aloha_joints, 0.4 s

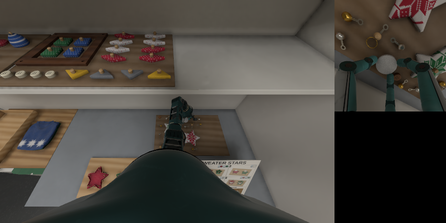R joints 8 33 56 -39 -78 -102, 564 -134 45, 1 0 -100, -15 99 0, 48, tips 0 -43 152, 23 13 152, -23 14 152. Torso joints 748. Base. Camera 102 0 832, 56 0 -83, 1 -100 0
[0.135, 0.578, 0.973, -0.681, -1.369, -1.775, 0.32, 0.000, -0.043, 0.152, 0.023, 0.013, 0.152, -0.023, 0.014, 0.152, 0.748, 0.000, 0.000, 0.000]

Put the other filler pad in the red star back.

[0.132, 0.581, 0.973, -0.681, -1.374, -1.776, 0.30, 0.000, -0.041, 0.152, 0.020, 0.012, 0.151, -0.022, 0.012, 0.152, 0.748, 0.000, 0.000, 0.000]
